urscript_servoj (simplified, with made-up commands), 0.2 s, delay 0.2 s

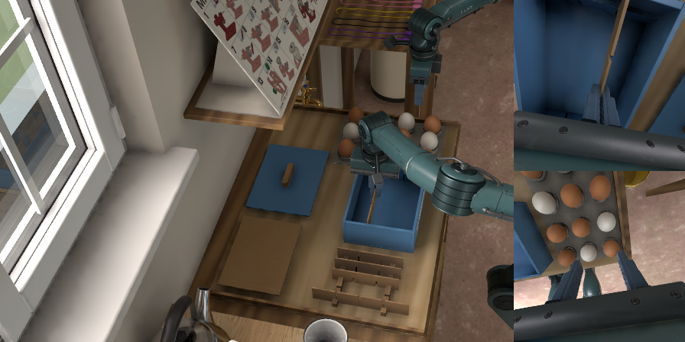R joints 121 74 -114 116 -80 91 -129, 383 -341 170, 0 0 -100, -18 -98 0, 53. L joints 100 -9 -114 59 -68 74 -38, 497 -90 82, 0 0 -100, 98 -19 0, 2. Torso joints 397. Base. Camera 513 1111 1428, 15 -68 -72, -99 -10 -11
right: servoj([2.1078, 1.2906, -1.9933, 2.0325, -1.4043, 1.5912, -2.2453])
right: rq_move(131)
left: servoj([1.7400, -0.1610, -1.9845, 1.0320, -1.1826, 1.2903, -0.6620])
left: rq_move(250)
set_torso([0.397])
set_base([0.000, 0.000, 0.0000])

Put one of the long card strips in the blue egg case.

left: servoj([1.7282, -0.1660, -1.9856, 1.0145, -1.1810, 1.2925, -0.6742])
left: rq_move(255)
